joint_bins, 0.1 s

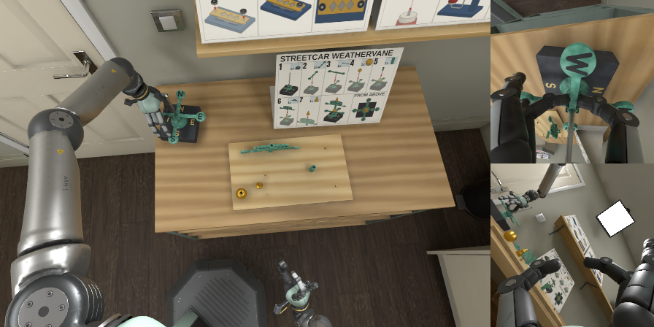R joints 16 15 -59 32 -43 104 -9, 388 -57 949, 36 69 62, -7 -65 76, 32, tips 0 -26 129, 23 102 129, 0 24 131, -23 103 129. L joints 78 61 -121 44 -45 42 -57, 512 614 953, 15 -30 -94, 82 57 -5, 8, tips 0 16 129, 23 -78 145, 0 -10 131, -23 -78 145. Torso joints 925. Base. Camera 335 71 1960, 21 19 -96, 66 -75 -1

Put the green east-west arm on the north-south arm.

128 128 128 128 128 128 128 65 128 128 128 128 128 128 128 128 128 128 128 128 133 130 125 128 124 129 124 23 128 130 128 128 127 128 128 127 128 128 128 128 128 128 128 128
